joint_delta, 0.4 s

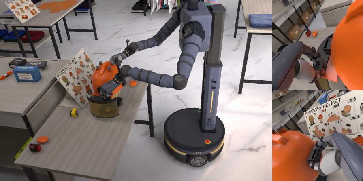R joints 38 13 -52 93 11 -40 102, 609 109 225, 21 88 -43, 97 -24 0, 29, tips 16 25 124, 25 69 125, 8 69 125, -10 43 56, -22 42 51. L joints 34 56 -30 93 40 -60 49, 629 407 197, 20 -15 -97, -91 -38 -13, 18, tips 17 -31 124, 24 -64 125, 6 -64 125, -10 -40 62, -21 -39 56. Torso joints 735. Base. Camera 340 1726 1163, 6 -81 -58, -100 -2 -9

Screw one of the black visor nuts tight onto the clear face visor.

R500500500500501500500485t505544479i496475491m498478491r500499500l500500500 L512526494448675578284504t500503500i499497500m500498500r500500501l501500500 B500500500
